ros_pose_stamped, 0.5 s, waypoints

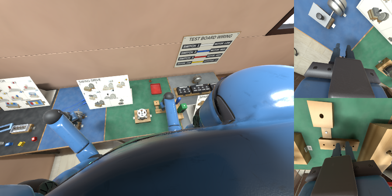R 361 -313 883, 0 0 -100, 0 -100 0, 18. L 461 354 1048, 20 5 -98, 21 -98 0, 22. Base. Camera 91 -25 1740, 45 -19 -87, -39 -92 0
right_pose: {position: {x: 0.3610, y: -0.3132, z: 0.8826}, orientation: {x: -1.000, y: 0.001, z: 0.000, w: 0.002}}
right_gripper: {position: 0.0179}
left_pose: {position: {x: 0.4610, y: 0.3544, z: 1.0484}, orientation: {x: -0.989, y: -0.106, z: -0.105, w: 0.013}}
left_gripper: {position: 0.0215}
base: {forward: 0.0000, left: 0.0000, turn_left: 0.000}

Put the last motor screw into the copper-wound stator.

right_pose: {position: {x: 0.3610, y: -0.3133, z: 0.8824}, orientation: {x: -1.000, y: 0.001, z: 0.000, w: 0.003}}
right_gripper: {position: 0.0000}
left_pose: {position: {x: 0.4611, y: 0.3542, z: 1.0484}, orientation: {x: -0.989, y: -0.106, z: -0.105, w: 0.013}}
base: {forward: 0.0000, left: 0.0001, turn_left: 0.000}
